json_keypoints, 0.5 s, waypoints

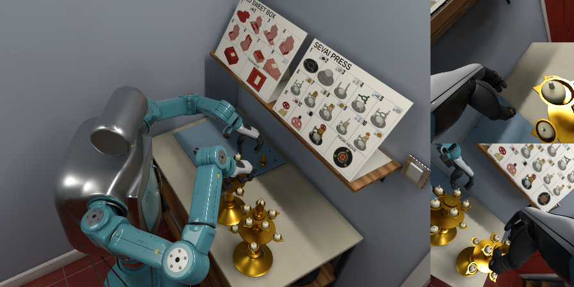R 451 -54 422, 0 0 -100, 85 52 0, 30, tips 15 15 107, 16 78 107, 6 43 74. L 500 252 268, 1 -8 -100, -98 -18 0, 47, tips 15 -16 124, 24 -78 125, 6 -78 125. Base. Camera 415 -789 1347, -4 71 -71, 100 5 -1
{"right": {"points": [450.9, -54.2, 542.1, 429.3, -67.3, 422.2, 472.3, -41.0, 422.1], "thumb": [15.5, 15.4, 107.1], "index": [15.9, 78.2, 107.2], "middle": [6.2, 43.4, 74.1]}, "left": {"points": [498.0, 262.6, 387.2, 466.5, 246.4, 267.7, 532.5, 258.5, 267.6], "thumb": [14.9, -15.9, 124.0], "index": [24.1, -78.0, 125.3], "middle": [6.2, -78.1, 125.3]}, "base": [0.0, 0.0, 0.000]}

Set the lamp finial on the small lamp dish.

{"right": {"points": [450.8, -52.7, 542.3, 429.3, -66.2, 422.4, 472.2, -40.0, 422.3], "thumb": [15.6, 15.4, 107.1], "index": [16.0, 78.5, 107.2], "middle": [6.2, 43.6, 74.2]}, "left": {"points": [525.7, 314.1, 330.1, 506.5, 285.4, 210.2, 554.3, 333.5, 210.3], "thumb": [15.0, -15.4, 124.0], "index": [24.3, -78.2, 125.3], "middle": [6.2, -78.3, 125.3]}}
